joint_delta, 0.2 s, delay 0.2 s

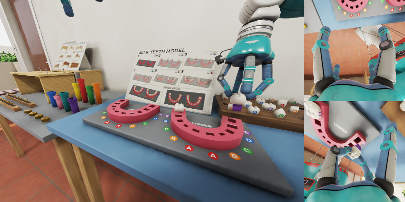R joints 70 82 -57 120 114 -87 -169, 359 -285 915, -19 22 -96, -74 -67 -1, 22, tips 0 -17 123, 85 0 117, 0 19 122, -79 0 120. L joints 118 48 -73 98 -59 98 -11, 391 91 1091, 0 0 -100, 0 -100 0, 126, tips 0 73 123, 73 0 123, 0 -73 123, -73 0 123. Torso joints 349. Base. Head -13 19. Camera 169 -21 981, 92 -21 -33, -22 -97 0

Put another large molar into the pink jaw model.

R352502636505495530463485t500506498i501500500m500493497r500500500 L500500499499500500499500 B500500500
